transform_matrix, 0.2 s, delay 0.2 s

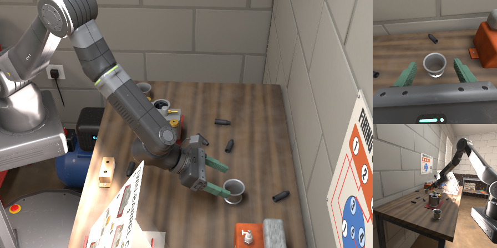R 521 -513 77, 78 -32 -53, -38 -93 0, 78. Base. Camera 116 -1260 1028, 28 69 -67, 93 -37 0
matrix: 0.494 -0.380 0.782 0.521 -0.201 -0.925 -0.322 -0.513 0.846 0.002 -0.533 0.077; gripper: 0.078
base: 0.000 0.000 0.000

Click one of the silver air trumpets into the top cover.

matrix: 0.489 -0.381 0.785 0.527 -0.201 -0.925 -0.323 -0.514 0.849 0.000 -0.528 0.062
